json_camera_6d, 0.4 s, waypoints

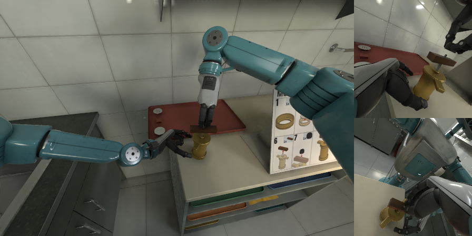R 91 7 410, 0 76 65, -31 62 -73, 17, tips 15 29 124, 24 61 125, 6 62 125. L 47 105 497, 90 36 22, -7 65 -76, 52, tips 15 -1 124, 15 -93 125, 6 -43 74. Base. Head -10 40. Camera 456, 0 -77 -64
{"right": {"position": [0.091, 0.007, 0.410], "rotation": [0.952, 0.199, -0.233, -0.306, 0.617, -0.725], "gripper": 0.017, "thumb": [0.015, 0.029, 0.124], "index": [0.024, 0.061, 0.125], "middle": [0.006, 0.062, 0.125]}, "left": {"position": [0.047, 0.105, 0.497], "rotation": [0.421, -0.670, -0.612, -0.074, 0.647, -0.759], "gripper": 0.052, "thumb": [0.015, -0.001, 0.124], "index": [0.015, -0.093, 0.125], "middle": [0.006, -0.043, 0.074]}, "base": [0.000, 0.000, 0.000], "head": [-0.175, 0.699]}

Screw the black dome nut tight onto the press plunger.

{"right": {"position": [0.091, 0.008, 0.412], "rotation": [0.952, 0.193, -0.237, -0.306, 0.618, -0.725], "gripper": 0.002, "thumb": [0.016, 0.041, 0.121], "index": [0.022, 0.056, 0.123], "middle": [0.006, 0.056, 0.123]}, "left": {"position": [0.046, 0.105, 0.498], "rotation": [0.421, -0.670, -0.611, -0.073, 0.647, -0.759], "gripper": 0.052, "thumb": [0.015, -0.001, 0.124], "index": [0.015, -0.093, 0.125], "middle": [0.006, -0.043, 0.075]}, "base": [0.000, 0.000, 0.000], "head": [-0.174, 0.699]}
